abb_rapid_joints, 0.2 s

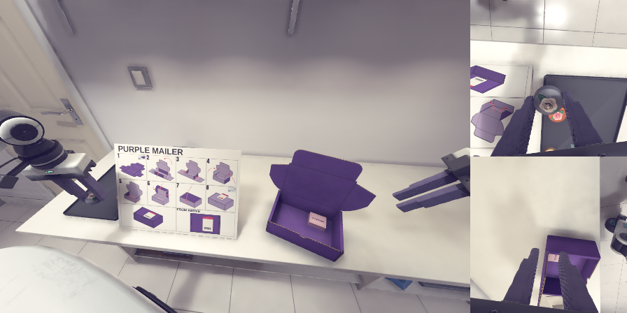R joints 81 39 -65 56 98 -95 -72, 590 -257 190, 0 44 -90, -100 1 1, 30. L joints 100 120 -94 117 84 -90 28, 237 576 149, 10 8 -99, -52 85 1, 42. Torso joints 375. Base. Head 26 38. Camera 147 38 557, 71 35 -62, 44 -90 0
T_ROB_R: MoveAbsJ [80.7,38.9,-64.7,56.2,98.3,-94.9,-71.7], vmax, fine, tool0;
T_ROB_R: g_MoveTo 30.1;
T_ROB_L: MoveAbsJ [99.7,120.0,-94.1,116.6,83.6,-90.0,28.0], vmax, fine, tool0;
T_ROB_L: g_MoveTo 42.1;
Set_torso [374.9];
Set_base [0.0,0.0,0.0];
Set_head [26.0,38.1];

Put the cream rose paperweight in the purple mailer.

T_ROB_R: MoveAbsJ [80.9,38.9,-64.7,56.1,98.3,-95.0,-71.6], vmax, fine, tool0;
T_ROB_L: MoveAbsJ [100.0,115.2,-92.7,124.5,86.4,-93.1,37.0], vmax, fine, tool0;
T_ROB_L: g_MoveTo 31.7;
Set_torso [372.9];
Set_base [-0.1,0.0,0.0];
